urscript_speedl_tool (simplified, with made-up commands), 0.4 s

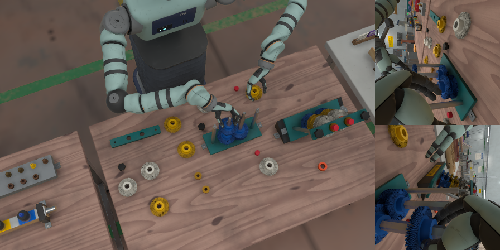R 135 1373 584, 21 81 -55, 96 -6 28, 31, tips 13 22 105, 17 64 107, 4 67 105. L 268 1413 731, 26 81 -53, 86 6 51, 51, tips 13 -8 105, 18 -71 106, 3 -72 106. Base. Camera 1525, -1 92 39, 100 1 0

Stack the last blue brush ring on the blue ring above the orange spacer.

right: speedl(in_tool([0.095, -0.009, 0.131, 0.00, 0.00, 0.00]), a=5)
right: rq_move(204)
right: set_thumb([0.000, 0.000, 0.000])
right: set_index([0.000, 0.000, 0.000])
right: set_middle([0.000, 0.000, 0.000])
left: speedl(in_tool([0.000, 0.000, 0.000, 0.00, 0.00, 0.00]), a=5)
left: rq_move(94)
left: set_thumb([0.000, 0.000, 0.000])
left: set_index([0.000, 0.000, 0.000])
left: set_middle([0.000, 0.000, 0.000])
set_base([0.000, 0.000, 0.000])
